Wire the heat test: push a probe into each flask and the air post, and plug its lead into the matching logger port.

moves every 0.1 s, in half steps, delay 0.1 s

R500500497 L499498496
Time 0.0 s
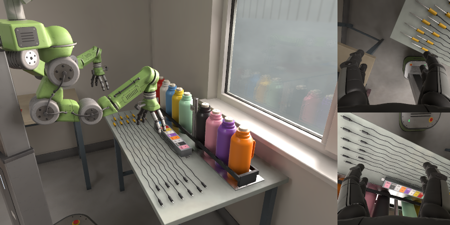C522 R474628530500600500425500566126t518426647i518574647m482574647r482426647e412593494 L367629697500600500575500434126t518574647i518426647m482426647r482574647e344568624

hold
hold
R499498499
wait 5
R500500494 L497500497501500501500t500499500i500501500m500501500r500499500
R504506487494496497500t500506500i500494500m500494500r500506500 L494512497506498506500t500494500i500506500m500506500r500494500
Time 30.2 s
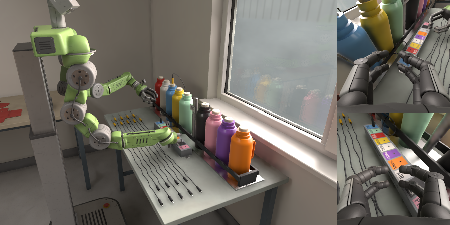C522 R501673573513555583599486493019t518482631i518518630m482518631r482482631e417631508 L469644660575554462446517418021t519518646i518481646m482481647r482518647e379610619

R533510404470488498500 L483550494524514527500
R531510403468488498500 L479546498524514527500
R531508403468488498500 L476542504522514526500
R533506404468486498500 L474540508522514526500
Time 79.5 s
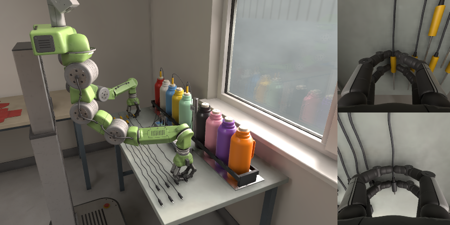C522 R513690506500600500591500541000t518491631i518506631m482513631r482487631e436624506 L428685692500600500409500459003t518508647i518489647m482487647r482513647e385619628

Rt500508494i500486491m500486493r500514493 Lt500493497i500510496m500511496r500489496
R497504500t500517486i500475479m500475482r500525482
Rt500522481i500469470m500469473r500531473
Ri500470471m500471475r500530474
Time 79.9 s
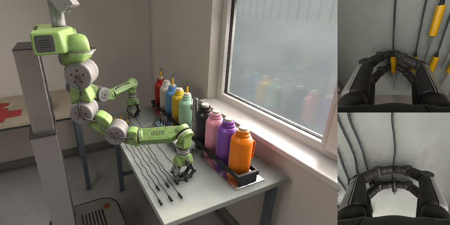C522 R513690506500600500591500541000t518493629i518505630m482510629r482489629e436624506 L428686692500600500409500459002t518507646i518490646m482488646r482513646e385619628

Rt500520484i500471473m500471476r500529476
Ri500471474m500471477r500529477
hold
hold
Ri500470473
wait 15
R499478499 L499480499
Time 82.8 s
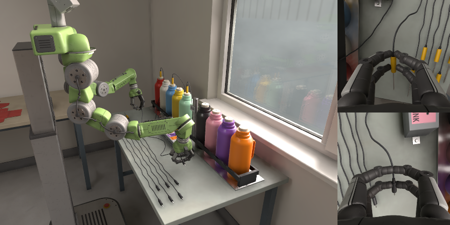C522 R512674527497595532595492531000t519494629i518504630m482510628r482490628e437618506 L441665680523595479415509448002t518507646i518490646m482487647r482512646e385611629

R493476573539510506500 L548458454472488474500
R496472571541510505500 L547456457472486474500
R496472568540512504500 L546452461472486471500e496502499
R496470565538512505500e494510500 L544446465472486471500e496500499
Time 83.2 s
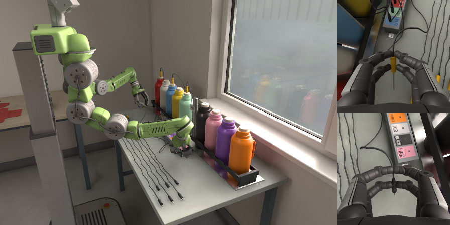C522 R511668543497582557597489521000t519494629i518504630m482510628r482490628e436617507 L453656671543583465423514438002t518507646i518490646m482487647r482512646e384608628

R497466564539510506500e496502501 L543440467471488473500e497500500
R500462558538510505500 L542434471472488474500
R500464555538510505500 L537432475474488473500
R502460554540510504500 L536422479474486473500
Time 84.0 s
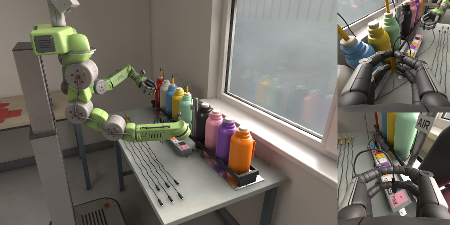C522 R512651569503539592600491500000t519494629i518504630m482510628r482490628e433620508 L471623661577542452443512419002t518507646i518490646m482487647r482512646e382606626

R503450547538510505500 L530404491474486473500
R505450545538510505500 L536406491475484474500
R505452543537510503500 L543412489478484474500
R502464534530508502500 L553422485481480477500
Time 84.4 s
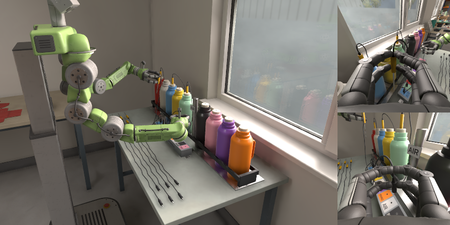C522 R513639580510513599599497490000t519494629i518504630m482510628r482490628e431621509 L479602660588517455454506412002t518507646i518490646m482487647r482512646e382605625

R501474524521506502500 L561434483483474480500
R500484511513504502500i500470472 L571454479490470484500
L578472477496468490500
L582488476500466494500
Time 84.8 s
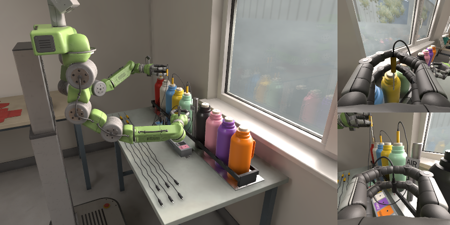C522 R514634584514500599599500486000t519494629i518504630m482510628r482490628e430623510 L493589657596501471471502404002t518507646i518490646m482487647r482512646e383606619

L581496477503466497500
L568500481504472499500
L551500487503478500500
L527502493
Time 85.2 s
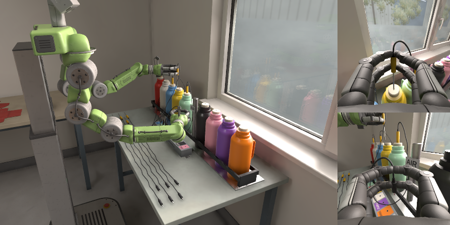C522 R514634584514500599599500486000t519494629i518504630m482510628r482490628e430623510 L510588654600500492492503400002t518507646i518490646m482487647r482512646e387607614

hold
L497500500501498499500
hold
hold
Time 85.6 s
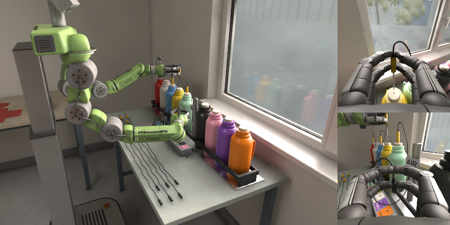C522 R514634584514500599599500486000t519494629i518504630m482510628r482490628e430623510 L512588653600499496496503400002t518507646i518490646m482487647r482512646e388607613

hold
L499500499
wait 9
L496498499
hold
hold
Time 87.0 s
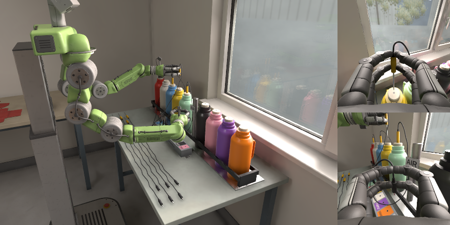C522 R514634584514500599599500486000t519494629i518504630m482510628r482490628e430623510 L512588653600499496496504400002t518507646i518490646m482487647r482512646e388607613

hold
hold
hold
hold
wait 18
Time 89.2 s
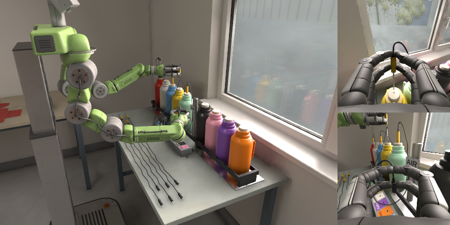C522 R514634584514500599599500486000t519494630i518504630m482510628r482490628e430623510 L512588653600499496496504400002t518507646i518490646m482487647r482512646e388607613

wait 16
L497506500499500501500
L497516500
L497520500
L497516500
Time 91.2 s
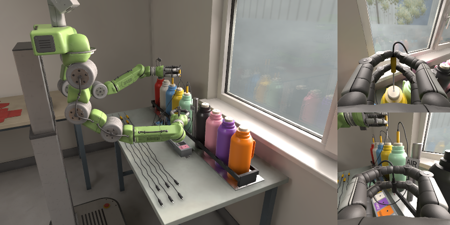C522 R514634584514500599599500486000t519494630i518504630m482510628r482490628e430623510 L512591653600500496496503400002t518507646i518490646m482487647r482512646e387607613

L497508500
hold
hold
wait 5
L499514499t500491496i500512495m500514495r500487495
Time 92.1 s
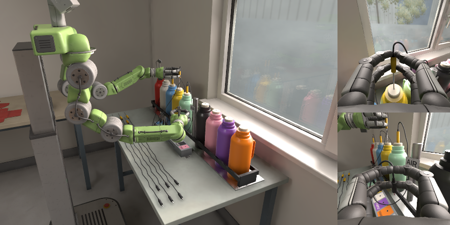C522 R514634584514500599599500486000t519494630i518504630m482510628r482490628e430623510 L512593654600500496496503400002t518507646i518490646m482487647r482512646e387608612

L499532499t500486493i500520490m500521490r500479490
L499542499t500483492i500523488m500525488r500476488
L500544500500500500500t500483491i500523487m500525487
L500548500r500476487
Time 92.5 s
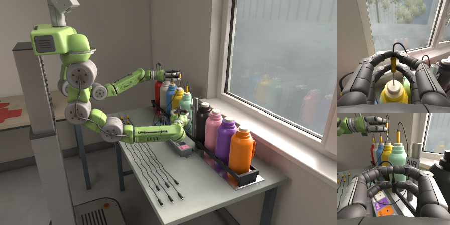C522 R514634584514500599599500486000t519494630i518504630m482510628r482490628e430623510 L512599653600500496496503400000t518506646i518491646m482488646r482512646e387611612

L500558500
L503558500i500523488r500476488
L503554500
L503550500
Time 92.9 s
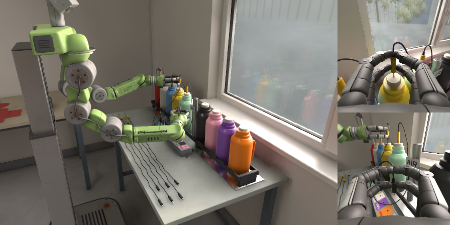C522 R514634584514499599599500486000t519494630i518504630m482510628r482490628e430623510 L512607653600499496496504400000t519506646i518491646m482488646r482512646e387614612

L503544500
L503532500
Rt500521483
L503526500
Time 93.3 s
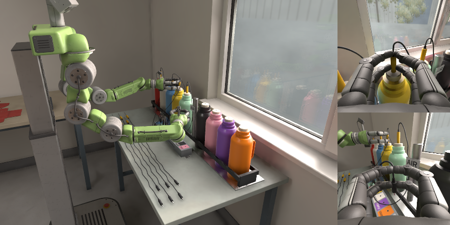C522 R513634584514499599599500486000t519494630i518504630m482510628r482490628e430623510 L512611653600498496496504400000t519506646i518491646m482488646r482512646e387616612

Rr500530476
Rm500470476
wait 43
R494508520499502501500 L503516500
R488514539499506501500 L500506500
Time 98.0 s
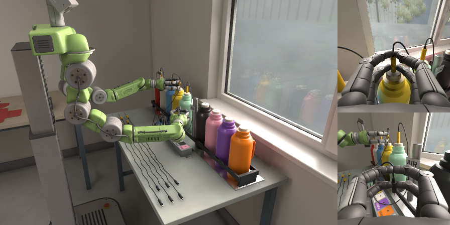C522 R513634584514500599599500486000t519493630i518504630m482510628r482490629e430623510 L512611653600498496496504400000t519506646i518491646m482488646r482512646e387616612

R479518562499512501500 L500502500
R470524579499514501500 L500498500
R466526586499516501500 L500498500
R464528587499516501500
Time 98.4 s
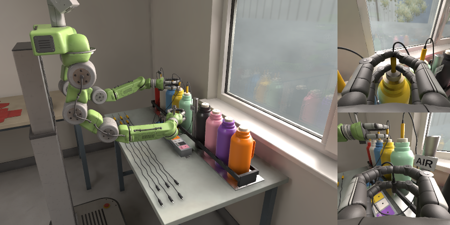C522 R509639599522501598598501478000t519493630i518504630m482510628r482490629e424625512 L512611653600500496496503400000t519506646i518491646m482488646r482512646e386616612

R463530583499514501500
R465536573499514501500
R465548553500510500500
R467560532500506500500
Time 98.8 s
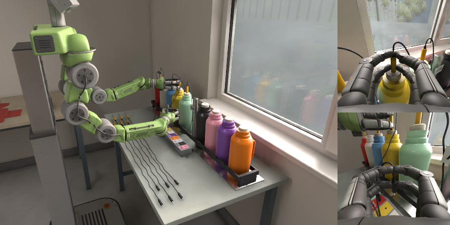C522 R501646616532502595595502468000t519493630i518504630m482510628r482490629e419627515 L512611653600500496496503400000t518506646i518491646m482488646r482512646e386616612

R474560517
R483554508
R489546503
R492538500
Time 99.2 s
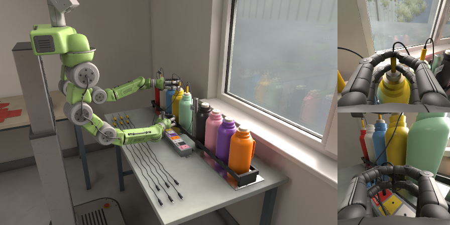C522 R497658619533502594594502467000t519493630i518504630m482510628r482490629e418631516 L512611653600500496496503400000t518506646i518491646m482488646r482512646e386616612

R494522500
hold
hold
hold
hold
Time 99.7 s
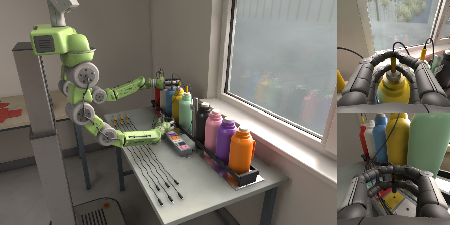C522 R496662619533502594594502467000t519493630i518504630m482510628r482490629e418632516 L512611653600500496496503400000t518506646i518491646m482488646r482512646e386616612

hold
hold
hold
Lt500485492i500521489m500523489r500478489
Lt500488494i500518492m500520491r500481491
Lt500489495i500515493m500517493r500483493
Lt500490496i500514494m500515494r500485494
Lt500491496i500512495m500514494r500486494
Lt500492496m500513494r500487494
Li500511495m500513495r500488495
Lm500512495
Lt500492497i500510496
hold
Lr500489496
Lm500511496
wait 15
Lt500493497
hold
hold
hold
hold
hold
hold
hold
hold
hold
R499506499
R497512497501500499500
R497516494
R499516496
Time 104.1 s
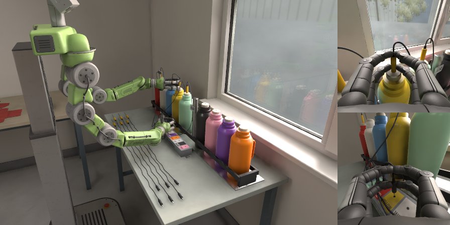C522 R496664619533502594594501467000t519493630i518504630m482510628r482490629e419632517 L512611653600500496496503400001t519507647i518491646m482488647r482512647e386616612

hold
Ri500469471
R497504497
hold
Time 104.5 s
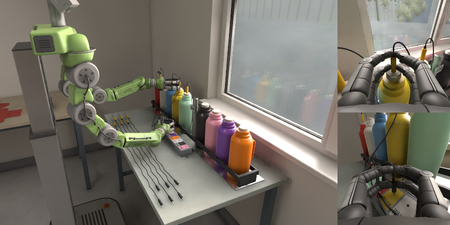C522 R496665619533501594594501467000t519493630i518504630m482510629r482490629e419633517 L512611653600500496496503400001t519507647i518491646m482488647r482512647e386616612

Rt500521482
hold
hold
hold
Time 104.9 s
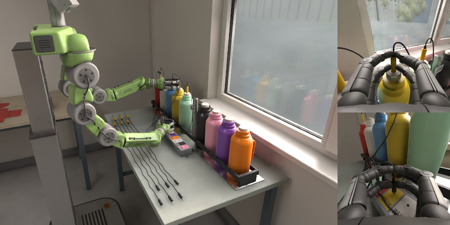C522 R496665619533501594594501467000t519493630i518504630m482510629r482490629e419633517 L512611653600500496496503400001t519507647i518491646m482488647r482512647e386616612

R496514496
R494526494
R494532494e501506501 Le501486501
R494534494e503506503
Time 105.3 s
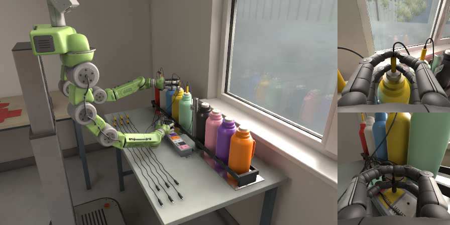C522 R496667619533501594594501467000t519493630i518504630m482510629r482490629e420633517 L512611653600500496496503400001t519507647i518491646m482488647r482512647e386616612

R494530494e501504501
Re500502500
hold
hold
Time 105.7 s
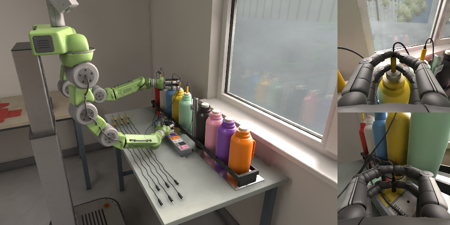C522 R496668619533500594594501467000t519493630i518504630m482510629r482489629e420633518 L512611653600500496496503400001t519507647i518491646m482488647r482512647e386614612

R496516496
R497508497
R499502499
R499500499
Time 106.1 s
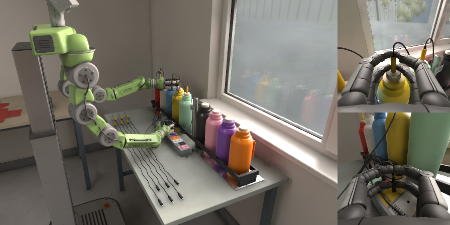C522 R496668619533502594594501467000t519493630i518504630m482510629r482489629e420633517 L512611653600500496496503400001t519507647i518491646m482488647r482512647e386614612

R499500499
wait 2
Rt499519484i500472475m500473479r500528479 Lt500494497i500508497m500510496r500490496
Rt499508492i500486488m500485490r500516490 Lt500501499i500501499m500504498r500497498
Rt500494499i500506498m500501499r500499499 Lt500508499i500494500m500497499r500503499
Rt500489501i500513500m500508501r500493501 Lt500510500i500492500m500494500r500505500
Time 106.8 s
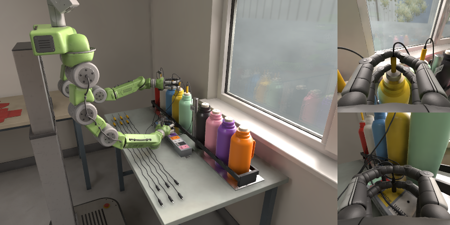C522 R496668619533502594594501467000t519492630i518505630m482510629r482489629e420633517 L512611653600500496496503400003t519509646i518490646m482487647r482513647e386614612

Rt500489501i500515501m500509502r500492502 Lt500509500i500491500m500494500r500505500
Ri500511502m500508502r500493502 Lt500505501i500495501
Rt500498500i500504501m500503501r500497501
hold
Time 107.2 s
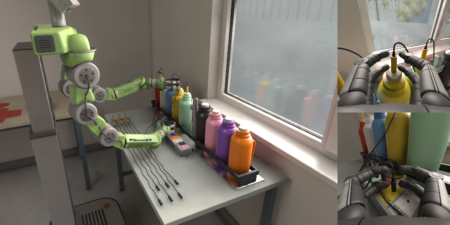C522 R496668619533502594594501467021t519481630i518518630m482519631r482481631e420633517 L512611654600500496496503400021t519518647i518482646m482482646r482518646e386614612

R496490490t500501500m500499500r500501500 L487496498m500501500
R491482473 L467496501t500499500m500501500
R487478452497498500500 L445492503500504500500
R487480429490496498500 L428490509500514500500
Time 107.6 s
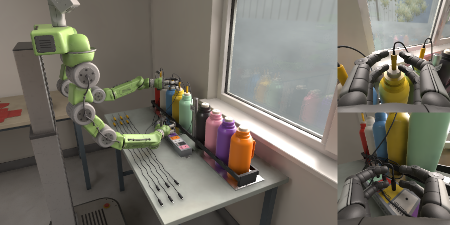C522 R495666615533502594594501467020t519482630i518518631m482518631r482482631e417633515 L508611654600500496496503400021t519518647i518481647m482482646r482519646e384614611

R496488412482492498500 L422490514497524500500
R507502404473490498500 L422492523497532500500
R515514400469488499500 L425500523500536503500
R516520398466486499500 L429514519504538507500
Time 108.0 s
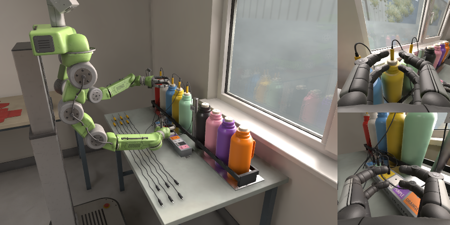C522 R494665596528517595596495473020t519482630i518518631m482518631r482482631e410631509 L491609657598501478478502402020t519518647i518481647m482482646r482519646e379615612

R516518396465486498500 L435530507511534514500
R515516394465486498500 L441546496517530520500
R513516396466488499500 L448558486519524523500
R513516396466488499500 L456566481522520526500
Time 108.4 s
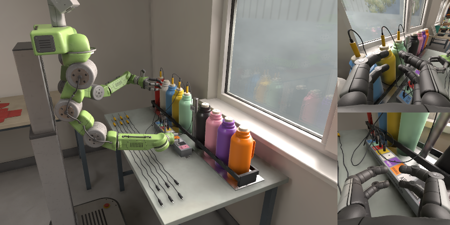C522 R498670574519540590598489485020t519482630i518518631m482518631r482482631e411628507 L478617657589514457456506410020t519518647i518481647m482482646r482519646e379613619

R513516396465486498500 L465572478525518526500
R515516397463484499500 L469574477525516526500
R515516397463486499500 L469574477526514527500
R512512397463486499500 L468570478528512526500
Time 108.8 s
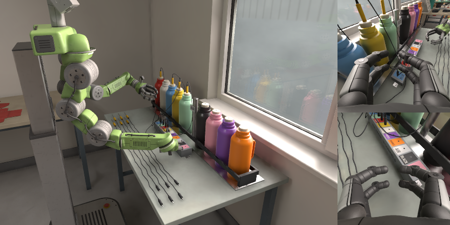C522 R501674551511561578599485498020t519482630i518518631m482518631r482482631e416626506 L470634652579539452444511418020t519518647i518481647m482482646r482519646e378613619

R509512397462484498500 L465566481526512525500
R510510398462484498500 L462562487525514526500
R509510400462484498500 L458558494526514527500
R507508401460484499500 L456554501528512526500
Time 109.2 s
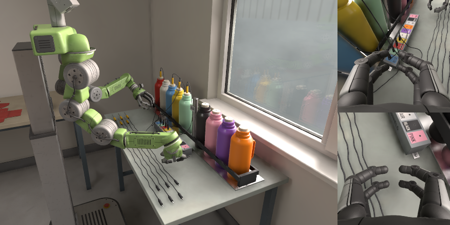C522 R503678528505580560598485512020t519482630i518518631m482518631r482482631e423623504 L462649649564562455434515426020t519518647i518481647m482482646r482519646e377614615

R506506403460486499500 L453550503525512526500
R506506403462486498500 L452546508525512526500
R506506403462484498500 L447542512526514527500
R506506403462484498500 L446540516526514527500
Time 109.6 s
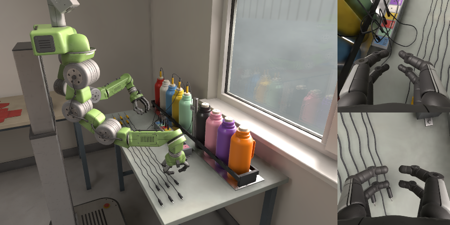C522 R504680507501593536596489525020t519482630i518518631m482518631r482482631e428621502 L451661650547580463425514436020t519518647i518481647m482482646r482519646e376615612

R505506404462484498500 L443536522526512525500
R505508404462484498500 L440534524526512525500
R504506415466486499500 L440530527526512527500
R503504436475490500500 L439528529526512527500
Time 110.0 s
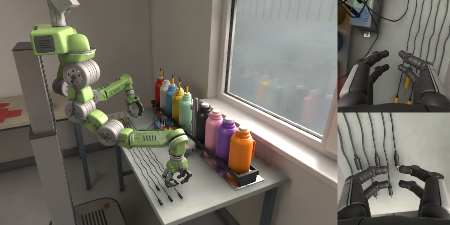C522 R505682485500599510592496538020t519482630i518518631m482518631r482482631e431622500 L438669656527593477417511446020t519518647i518481647m482482646r482519646e374616610

R504502460482494498500 L439530529526514525500
L439530529526514525500
R499500499497498500500 L447526526522510523500
L460520519518508519500
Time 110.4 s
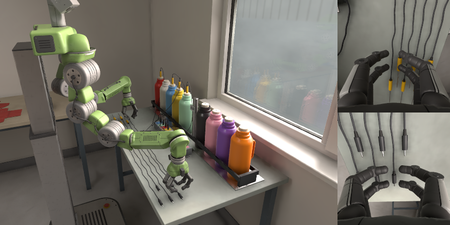C522 R506682478500600500591500541020t519482630i518518631m482518631r482482631e432622499 L425676662507600493410504456020t519518647i518481647m482482646r482519646e372619607

L474512511511506512500
R500498500
L497502500
hold
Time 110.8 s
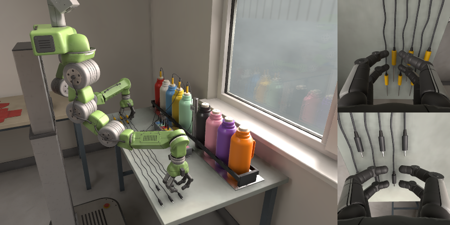C522 R506682478500600500591500542020t519482630i518518631m482518631r482482631e432622499 L420678664500600500409500459020t519518647i518481647m482482646r482519646e371621605

hold
hold
R500512500 L497512497501498499500
R500524500501500499500 L499524496
R500526500 L499528496
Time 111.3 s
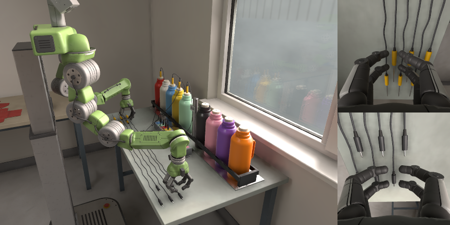C522 R506683478500600500591500542020t519482630i518518631m482518631r482482631e432623499 L420679664500600500409500458020t519518647i518481647m482482646r482519646e371621605

R499524499 L499524499
R499520499 L497520500
R497516500 L497516500
R499508501 L499510501
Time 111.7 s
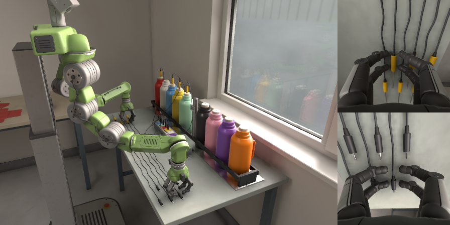C522 R506689477500600500591500542020t519482630i518518631m482518631r482482631e432624499 L420685664500600500409500458020t519518647i518481647m482482646r482519646e371623604

hold
hold
Lt500501500
hold
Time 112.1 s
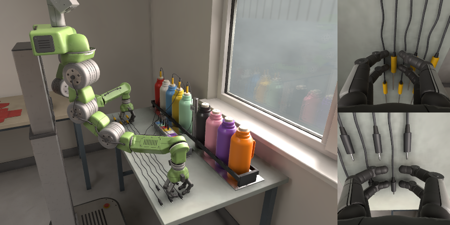C522 R506690478500600500591499542020t519482630i518518631m482518630r482482630e432624499 L420685664501600500409501458020t519518647i518482647m482482646r482519646e371623605

hold
hold
Li500499500
Rt500502500i500498500m500498500r500502500 Lt500498500i500502500m500502500r500498500
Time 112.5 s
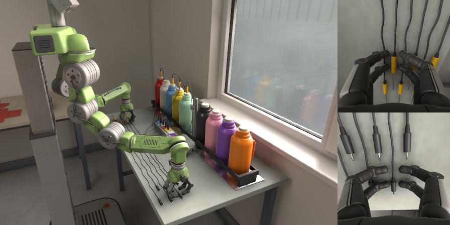C522 R506690478500600500591500542020t519482630i518518631m482518630r482482630e432624499 L420686664501600500409501458020t519518647i518482647m482482646r482519646e371623605

Rt500504500i500495500m500495500r500505500 Lt500495500i500505500m500505500r500496500
Rt500504500
Rt500504500i500495500m500495500r500505500 Lt500495500i500505500m500505500r500496500
Rt500503500i500495500m500495500r500505500 Lt500495500i500505500m500505500r500496500
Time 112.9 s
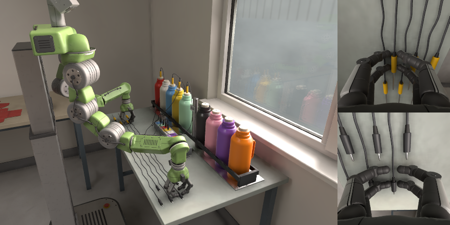C522 R507690478500600500591500542012t519486630i518514630m482514630r482486630e432624499 L420686664501600500409501458012t519514647i518486647m482486646r482515646e371623605

Rt500503500i500495500m500495500r500502500 L497502497t500495500i500505500m500505500r500496500
Rt500503500i500495500m500501500r500499500 Lt500495500i500505500m500499500r500501500
Rt500504500i500495500m500501500 Lt500497500i500505500m500499500r500501500
Rt500504500i500495500 Lt500498499i500503499m500505499r500496499
